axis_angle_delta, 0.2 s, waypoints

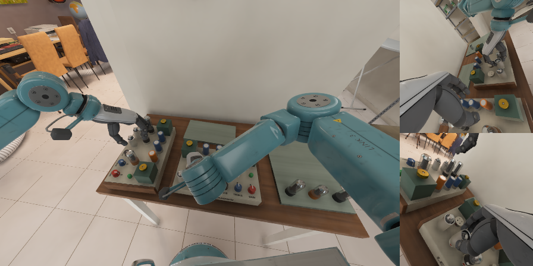R 366 -14 107, 1 -1 -100, 100 0 1, 22, tips 16 28 124, 21 64 126, 4 66 125. L 460 175 215, 1 1 -100, -43 90 0, 45, tips 15 -17 124, 21 -77 125, 4 -77 125. Base. Head -6 47. Camera 145 -9 552, 68 -7 -73, -11 -99 0

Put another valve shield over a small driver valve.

right position: 0.0 0.0 -1.1; rotation: 0.82 -0.56 0.11 0.1; gripper: 0.8; thumb: 0.1 1.3 -0.4; index: -0.1 -0.8 -0.3; middle: 0.0 -0.5 -0.2
left position: 0.0 0.0 0.0; gripper: 4.5; thumb: 0.0 0.0 0.0
